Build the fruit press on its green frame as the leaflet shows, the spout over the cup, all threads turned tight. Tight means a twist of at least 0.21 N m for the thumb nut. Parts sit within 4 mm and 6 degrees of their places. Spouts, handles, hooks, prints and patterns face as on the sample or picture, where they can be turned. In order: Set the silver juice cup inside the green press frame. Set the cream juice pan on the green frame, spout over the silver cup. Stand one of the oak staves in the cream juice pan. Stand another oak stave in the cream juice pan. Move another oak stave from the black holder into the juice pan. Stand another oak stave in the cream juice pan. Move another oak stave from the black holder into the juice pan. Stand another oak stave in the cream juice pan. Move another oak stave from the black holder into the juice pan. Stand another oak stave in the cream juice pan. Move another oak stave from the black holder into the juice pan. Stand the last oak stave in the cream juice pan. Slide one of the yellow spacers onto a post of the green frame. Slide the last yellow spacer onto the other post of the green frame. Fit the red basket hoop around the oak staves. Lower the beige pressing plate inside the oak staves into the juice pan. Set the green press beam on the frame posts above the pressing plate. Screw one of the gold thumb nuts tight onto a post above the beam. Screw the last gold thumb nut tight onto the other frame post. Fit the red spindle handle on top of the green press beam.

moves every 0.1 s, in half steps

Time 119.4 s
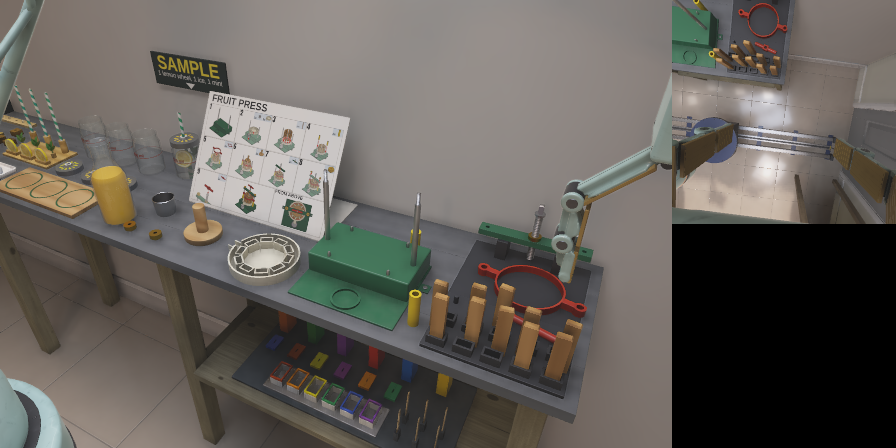C534 R578593351500600500587500450176e469463348

R500500500500500500460
R491504510500500500460
R475508526500500500460
R454514545
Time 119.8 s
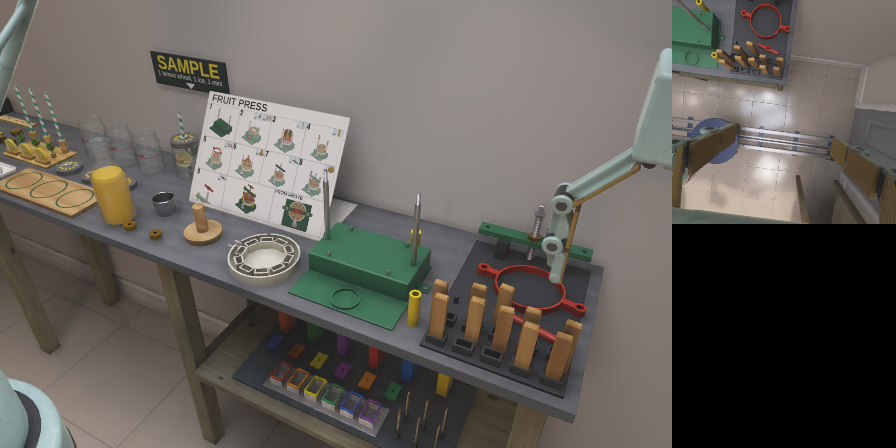C534 R575594355500600500587500450160e468462349

R437518562500498500460
R429522573500498500460
R425524575500498500460
R425524575501498501460
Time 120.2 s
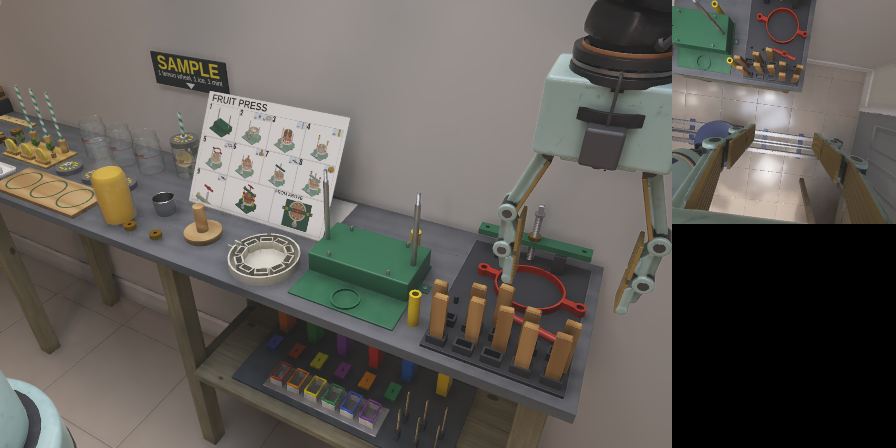C534 R559599370501600499587498452103e458456355

R424524577503498503462
R424522577
R425524575
R425524575502498504500
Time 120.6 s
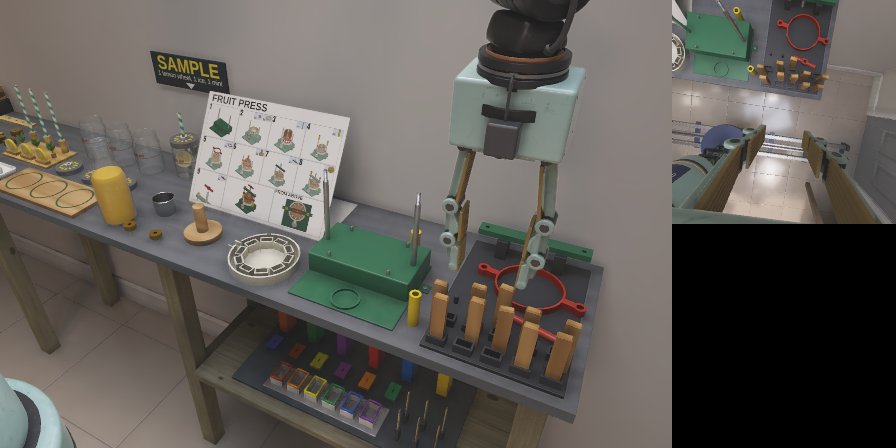C534 R541605389501600499588498452072e447452364

R424524577
R424524577503498503500
R424524577
R424524577503498503500
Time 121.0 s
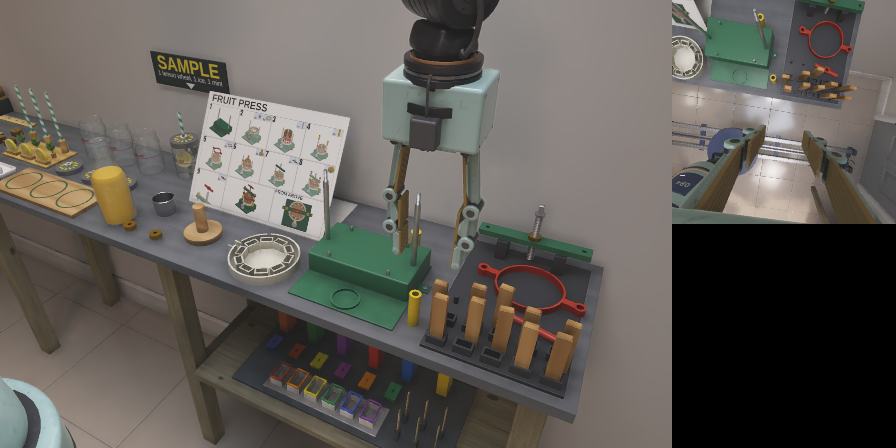C534 R526610403502600499588498453072e441450369

R425526578
R426524576
R424524577503498503500
R424524577
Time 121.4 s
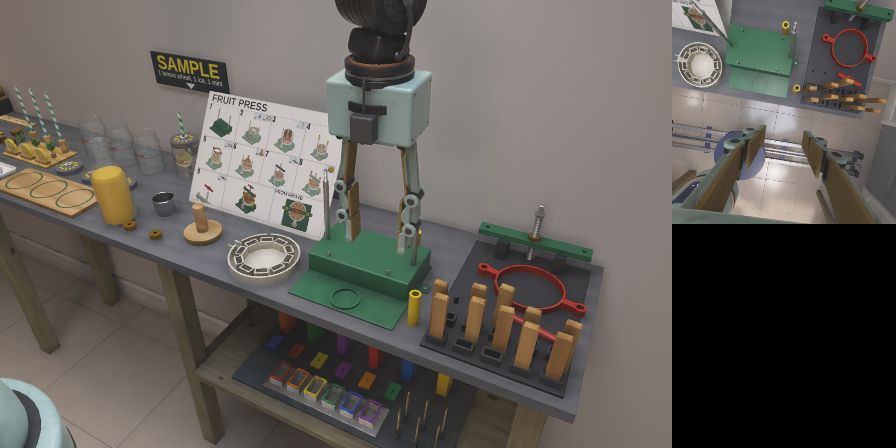C534 R509616420502600498589498454072e435449377

R424524577504498504500
R425524578
R425524578
R425524578503498503500
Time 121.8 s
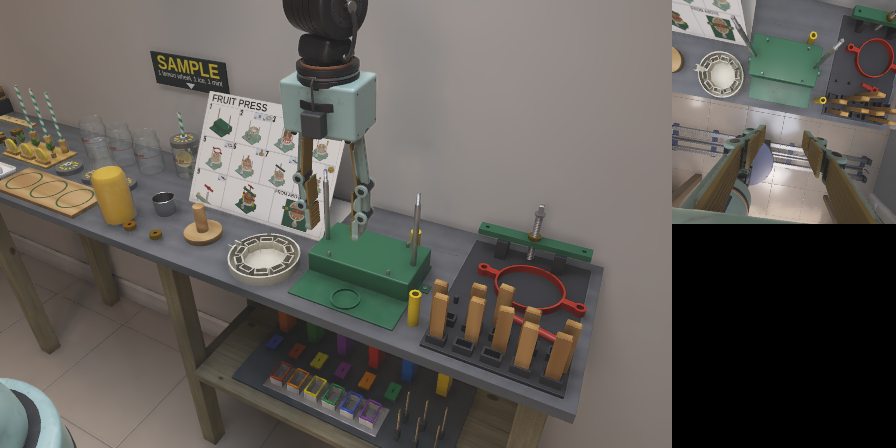C534 R493621437502600499589498455072e430449386

R424526577
R424526577504498504500
R425526578
R425524578504498504500
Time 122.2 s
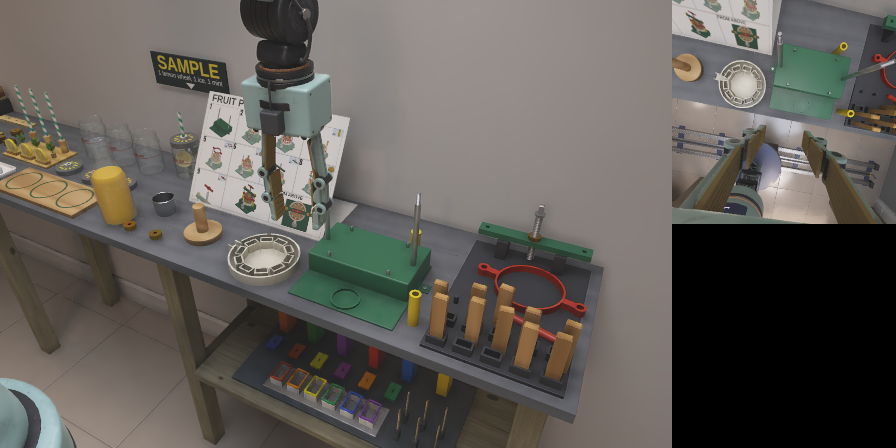C534 R476627453502600499590498456072e425451396

R425524578
R425524578
R425526578503498503500
R424526579
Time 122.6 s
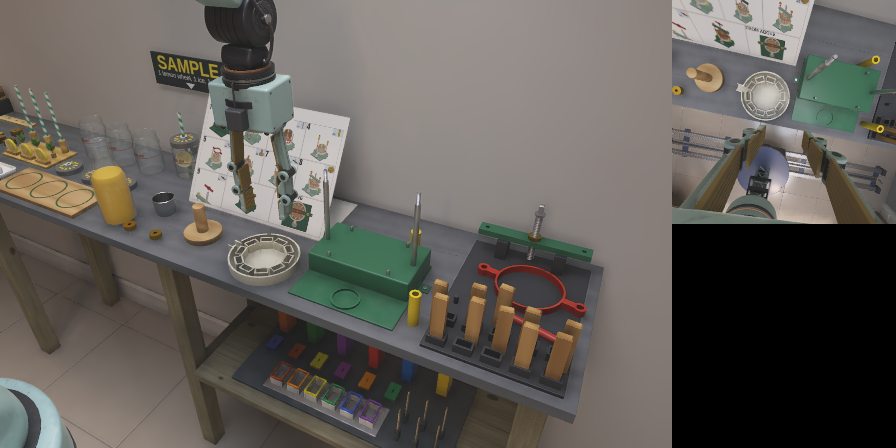C534 R459632470502600498590497457072e420454408

R425524578504498504500
R425526578
R425526578503498505500
R424526579
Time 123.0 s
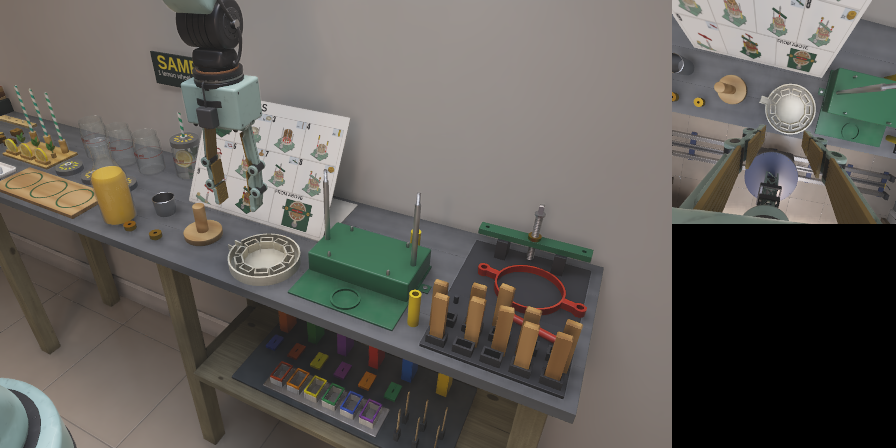C534 R443637486501600499591498458072e414458420

R424526579503498503500
R424526579
R424524579
R425526578504498504500
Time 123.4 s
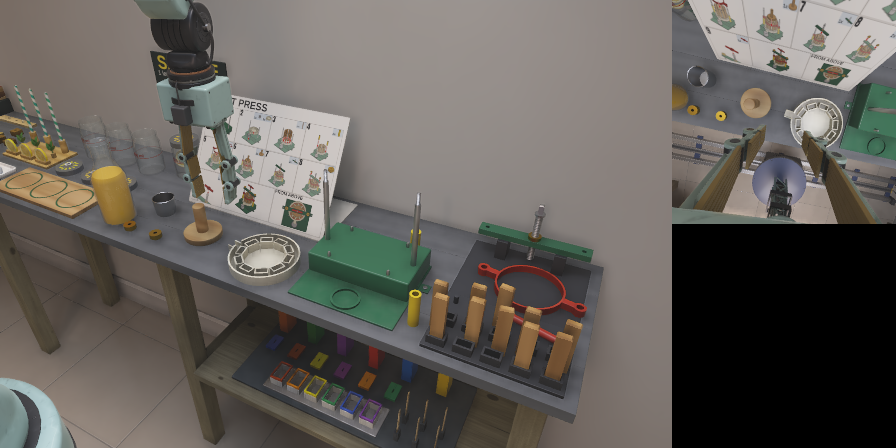C534 R427643503502600498591498459072e406464433

R424526579
R425526581503498503500
R424524579503498503500
R424526579
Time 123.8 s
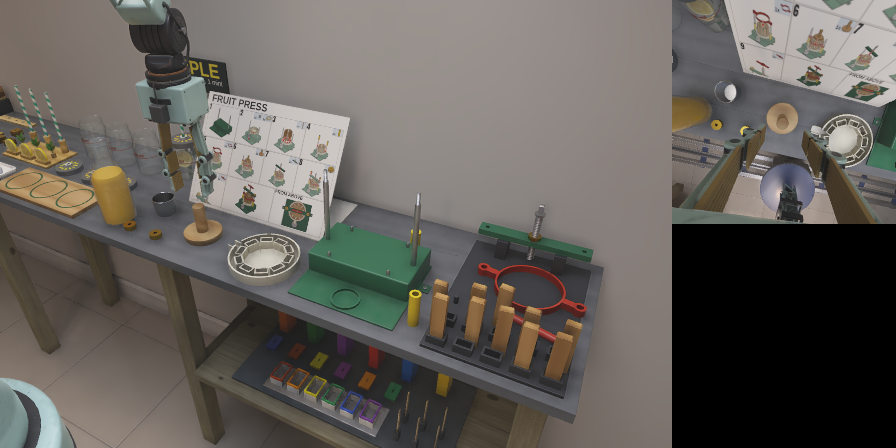C534 R410648519501600498592498460072e397472445

R424526579504498504500
R424526579
R424526577503498503500
R425526578
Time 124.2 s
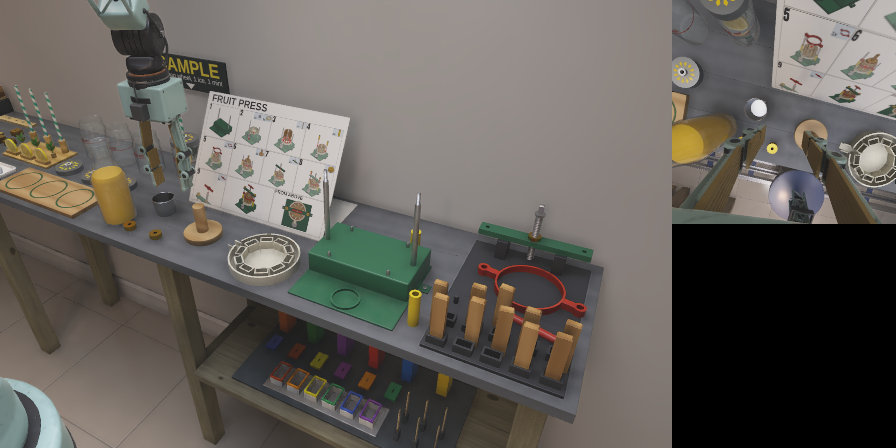C534 R393654536501600498592498461072e388480457

R428526578504498501500
R440522564
R456516546
R476508527
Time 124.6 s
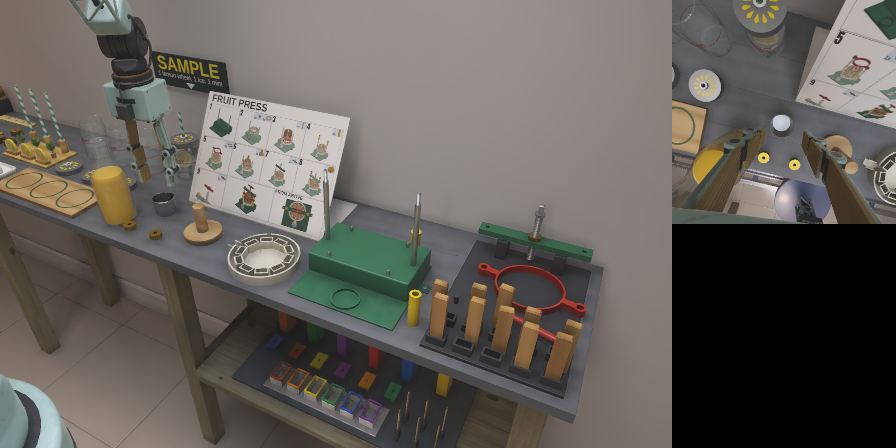C534 R382658548501600499593498462072e380489465

hold
hold
hold
R501504501
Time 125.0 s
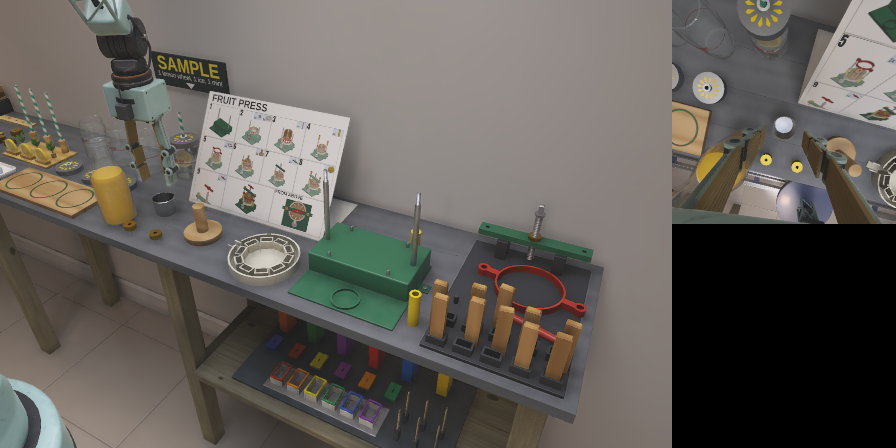C534 R381658548500600500593500462072e380489466

R501520501
R503540503
R502560504
R502566504
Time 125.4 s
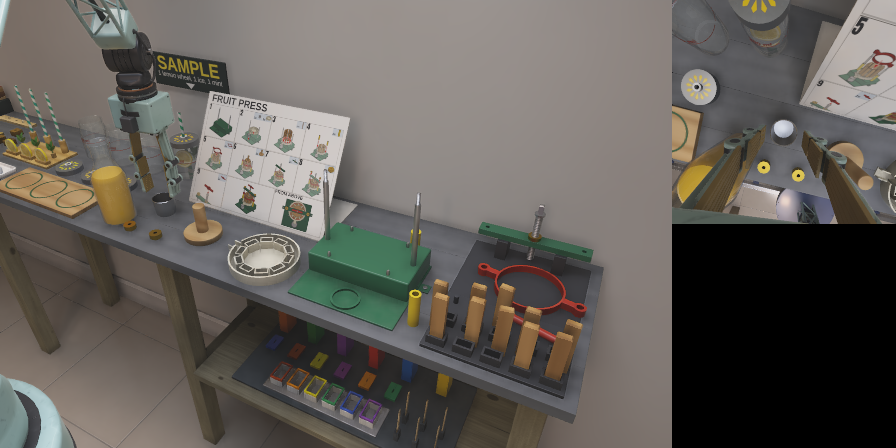C534 R382668549500600500593500462072e380494470

R501552501
R500532500
R499514499
hold
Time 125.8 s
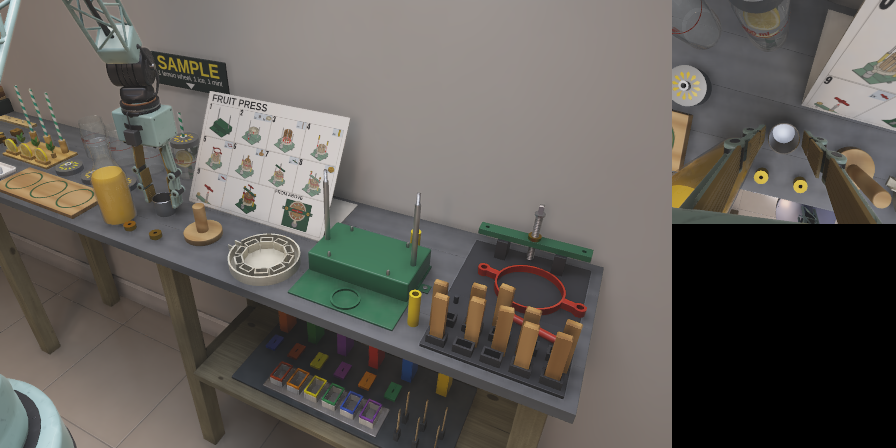C534 R382674549500600500593500462072e380499474

hold
R500498500500500500483
hold
hold
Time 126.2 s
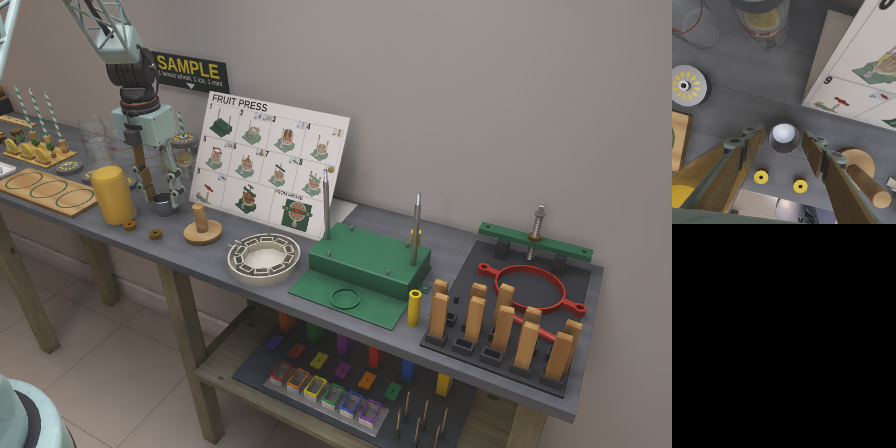C534 R382674549500600500593500462068e380499474

hold
hold
R500500500500500500497
hold
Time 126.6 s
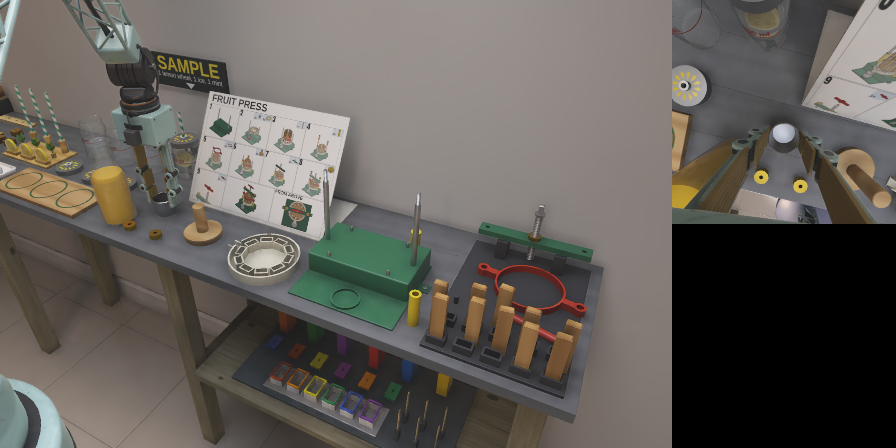C534 R382674549500600500593500462055e380499474

hold
R500500500500500500496
R500500500500500500490
hold
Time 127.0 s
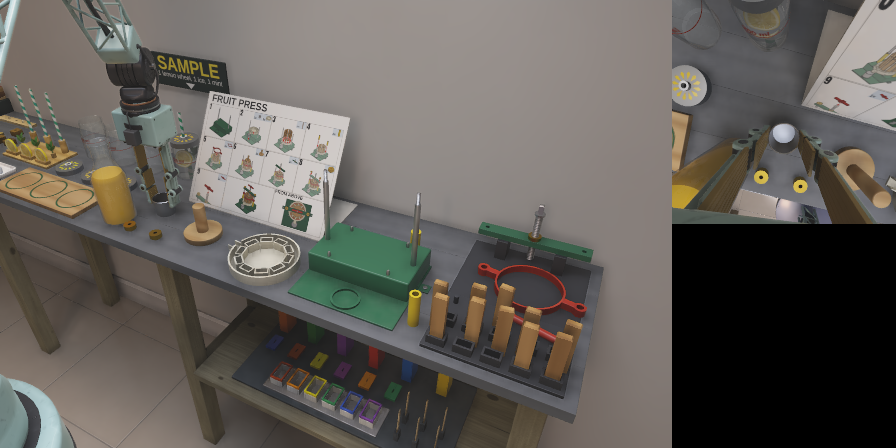C534 R382674549500600500593500462054e380499474

hold
R501478499500500500510
R503452497
R511422491
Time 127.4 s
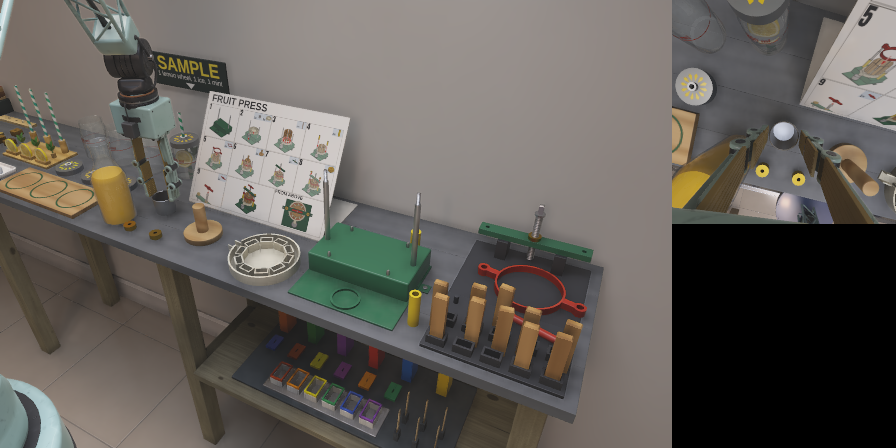C534 R382667548500600500593500462065e380495471

R522412485500500500494
R542416468
R560432454
R576458442
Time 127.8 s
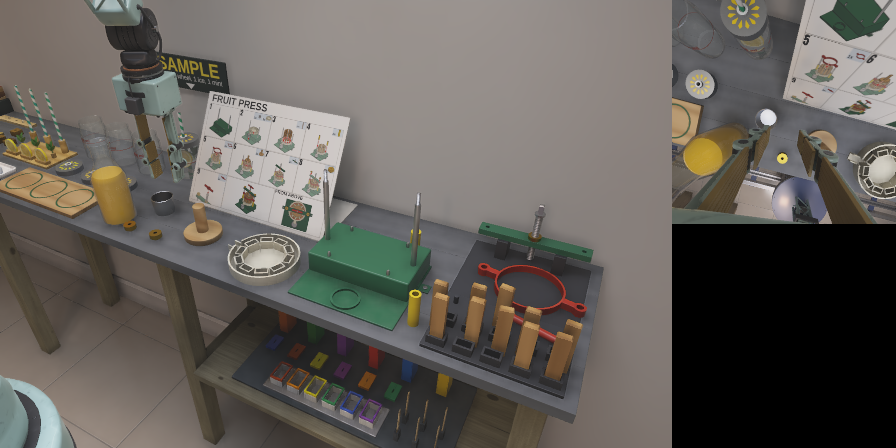C534 R392650541500600502593500462055e385482459

R584478436
R584494436497500500500
R550500462
hold
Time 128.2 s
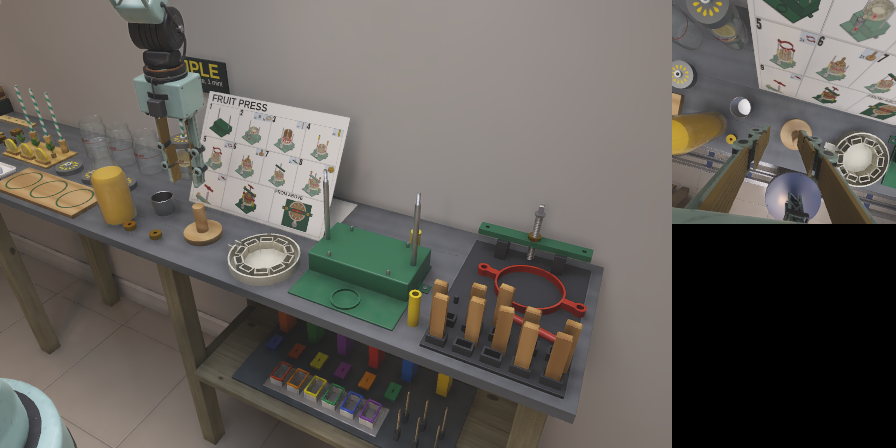C534 R406648530499600502593502462055e395476451

R497502500
hold
hold
hold
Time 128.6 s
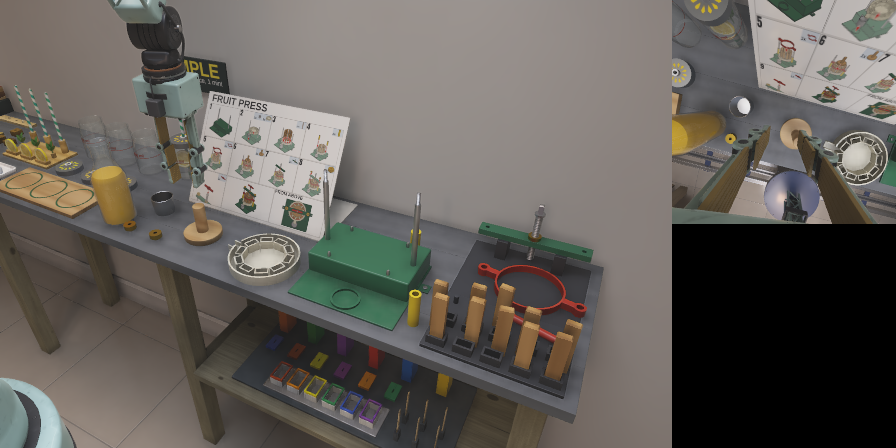C534 R406649530500600500593500462055e394476452

R484508512500500500517
R465516527
R442526544
R429532555
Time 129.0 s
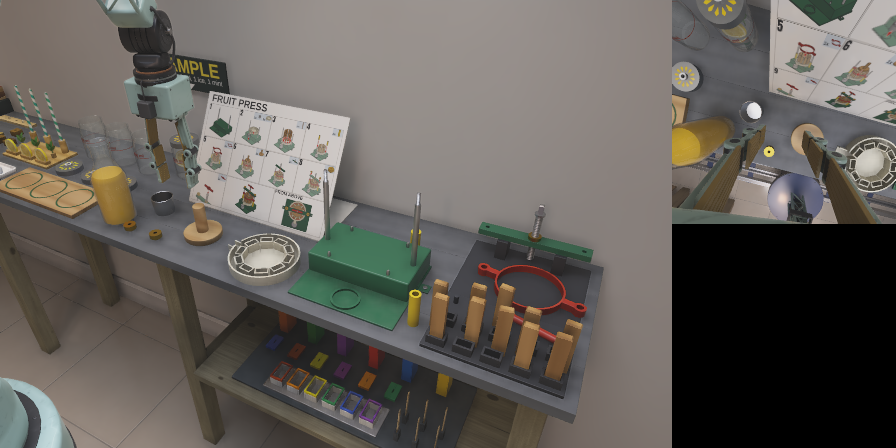C534 R397653537500600500593500462072e390480456

R421536561
R425534557
R442524544501500501500
R461518529
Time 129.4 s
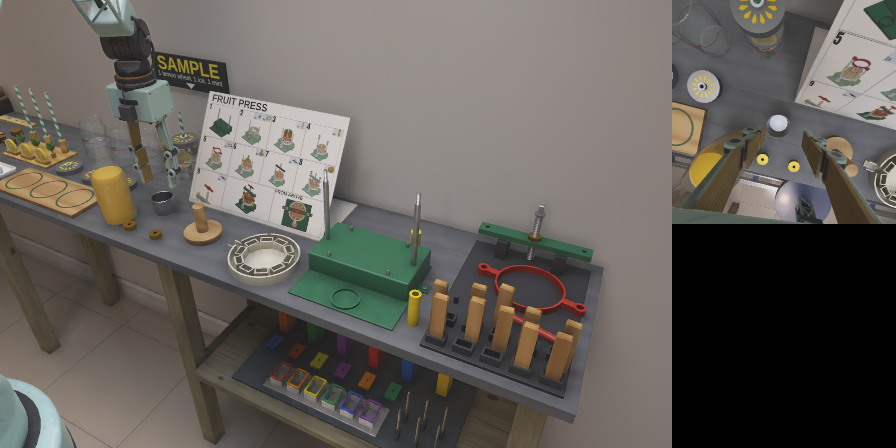C534 R382659548501600499593499462072e381489466

R482510514
R495502506
hold
hold
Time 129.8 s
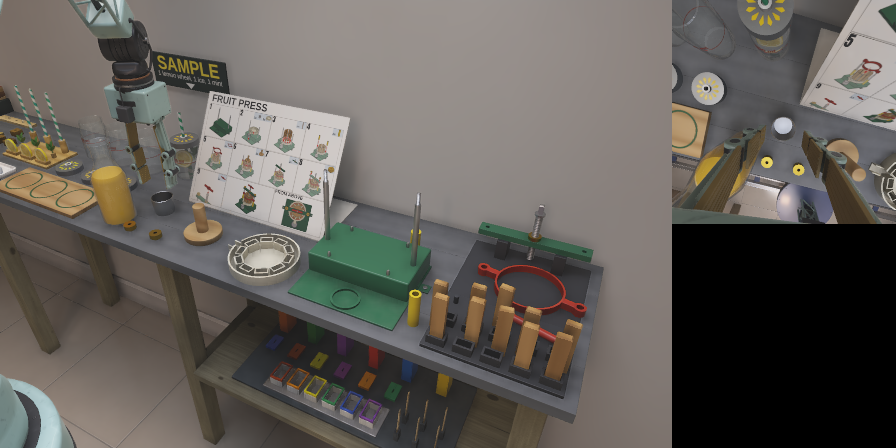C534 R381660549500600500593500462072e380491467

R500514500501492501500
R500530503500486500500
R499550504500484500500
R497558503500484500500
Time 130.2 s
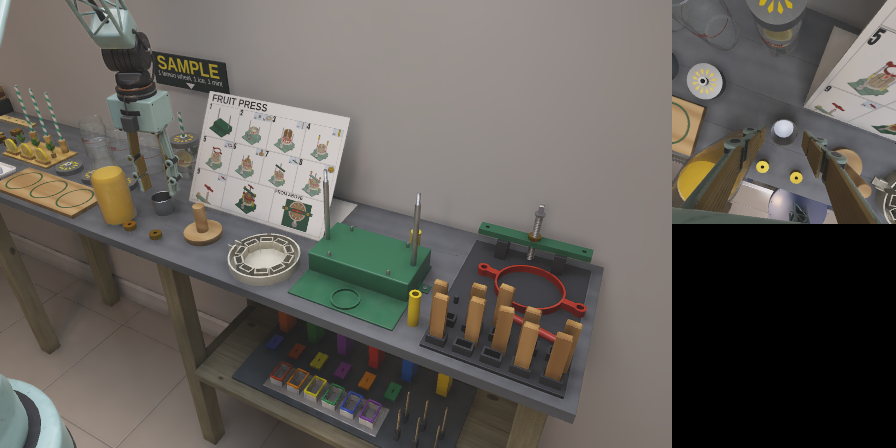C534 R381668550500600499596500472072e380494470

R500552500
R501534501503496500500
R500516500
hold
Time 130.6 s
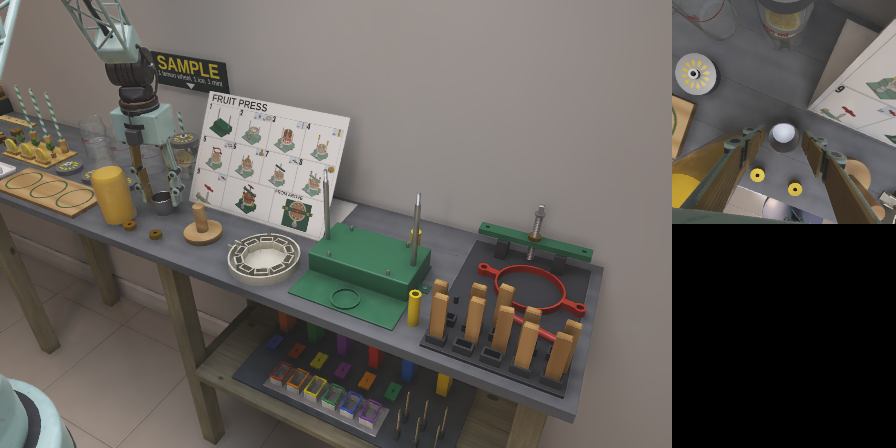C534 R380674550500600500597500475072e380499474

hold
hold
R501500499500500500482
hold
hold
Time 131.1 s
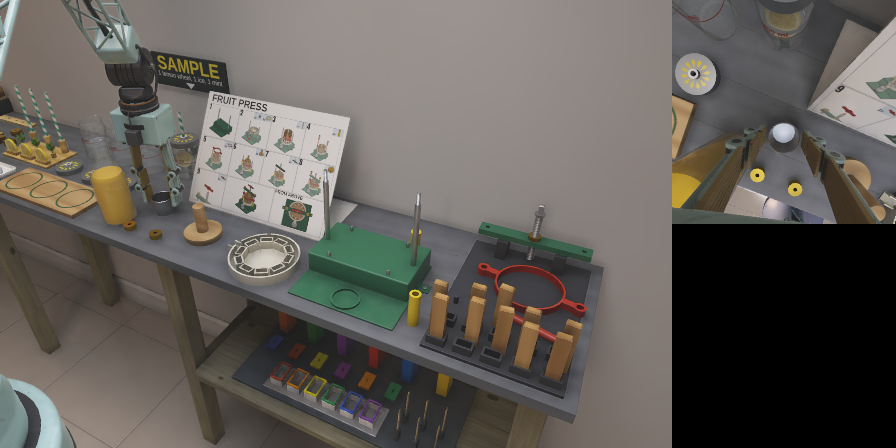C534 R381674550500600500597500475063e380499474

hold
hold
hold
R500476500
R501450499
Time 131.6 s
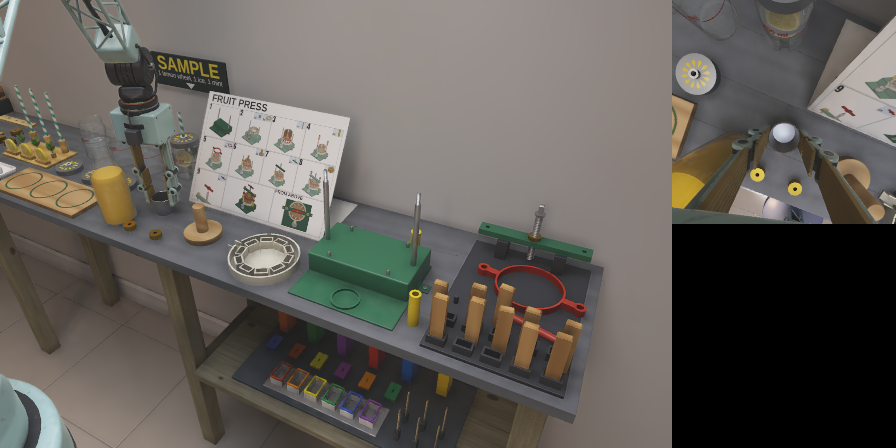C534 R381673550500600500597500475055e380498473

R511422491
R523410483
R543414466
R560432451
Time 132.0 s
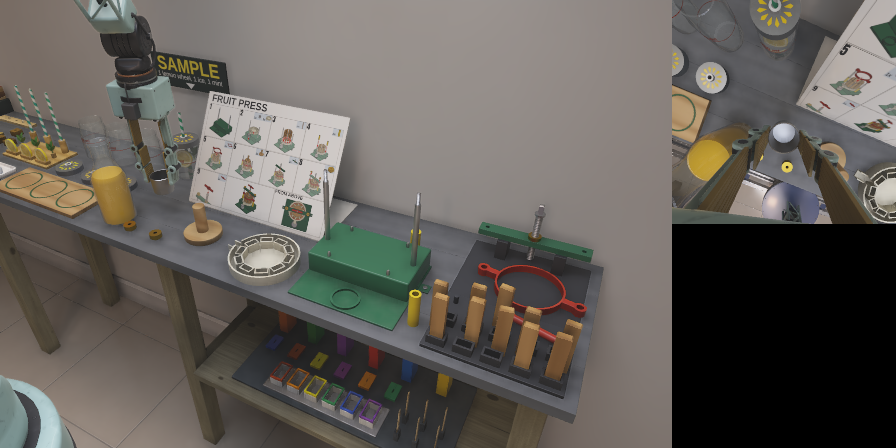C534 R386654546500600501597500475055e383486462

R576460442
R586478434
R588494431
R588502431
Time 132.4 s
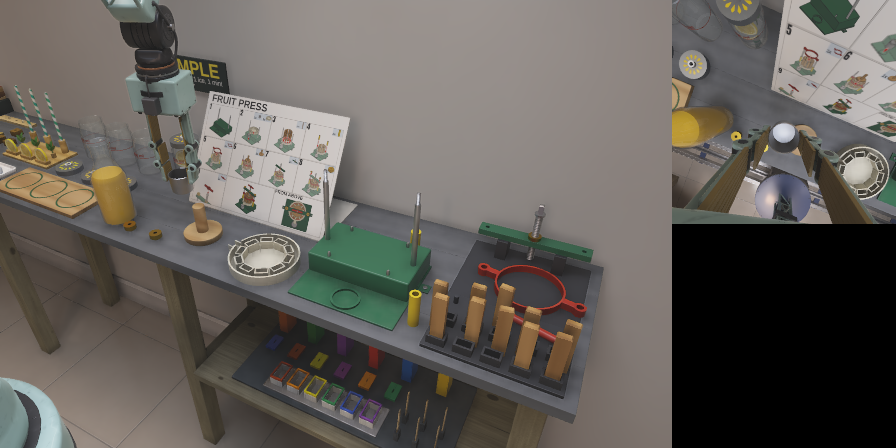C534 R403649532499600502597501475055e393477452

R588502431
R588502431
R588502428
R588502431
